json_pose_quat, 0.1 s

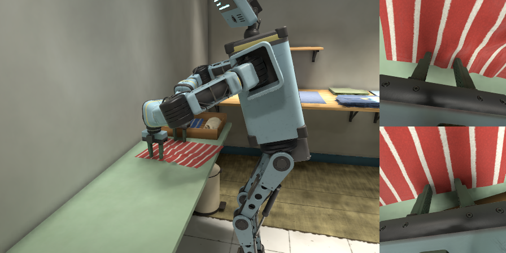R 413 19 13, 0 0 -100, 99 -17 0, 44. L 457 242 15, 0 1 -100, -99 17 1, 44. Base. Camera -32 1307 548, 27 -91 -32, -96 -28 -3
{"right": {"position": [0.413, 0.019, 0.013], "rotation": [0.002, -0.765, -0.644, 0.000], "gripper": 0.044}, "left": {"position": [0.457, 0.242, 0.015], "rotation": [0.000, -0.644, 0.765, 0.004], "gripper": 0.044}, "base": [0.000, 0.000, 0.000]}

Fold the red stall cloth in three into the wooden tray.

{"right": {"rotation": [0.002, -0.766, -0.643, -0.001]}, "left": {"position": [0.457, 0.240, 0.013], "rotation": [0.001, -0.644, 0.765, 0.003]}}
